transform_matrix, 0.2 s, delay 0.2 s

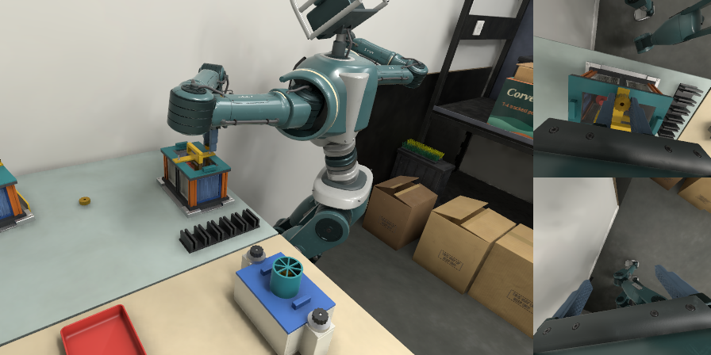R 101 -469 217, 0 0 -100, -98 -18 0, 110. L 312 225 154, 0 0 -100, -87 50 0, 25. Base. Camera -187 1073 613, 30 -82 -49, -91 -39 11
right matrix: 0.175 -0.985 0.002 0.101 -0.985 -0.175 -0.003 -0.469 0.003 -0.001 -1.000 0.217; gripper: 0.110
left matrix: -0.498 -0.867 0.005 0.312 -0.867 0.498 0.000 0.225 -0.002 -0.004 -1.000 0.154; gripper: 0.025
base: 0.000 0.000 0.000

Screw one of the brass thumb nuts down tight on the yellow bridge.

left matrix: -0.497 -0.868 0.005 0.312 -0.868 0.497 0.000 0.225 -0.003 -0.004 -1.000 0.149; gripper: 0.000
